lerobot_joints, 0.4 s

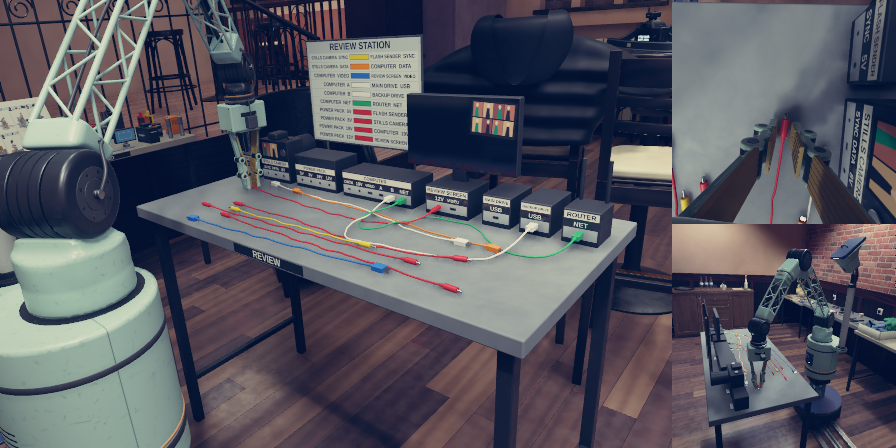R joints -31 42 98 0 40 -52, 723 413 26, 0 0 -100, 99 -13 0, 20. Torso joints 17. Base. Camera -251 -874 466, 67 65 -36, 67 -74 -8
{"j1.pos": -30.7, "j2.pos": 42.2, "j3.pos": 97.9, "j4.pos": 0.2, "j5.pos": 39.9, "j6.pos": -51.8, "grip.pos": 11, "t1.pos": 16.7, "forward.pos": 0.0, "left.pos": 0.0, "turn_left.pos": 0.0}

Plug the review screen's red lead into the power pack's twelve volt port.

{"j1.pos": -30.8, "j2.pos": 42.2, "j3.pos": 97.9, "j4.pos": 0.2, "j5.pos": 39.9, "j6.pos": -51.8, "grip.pos": 0, "t1.pos": 16.7, "forward.pos": 0.0, "left.pos": 0.0, "turn_left.pos": 0.0}
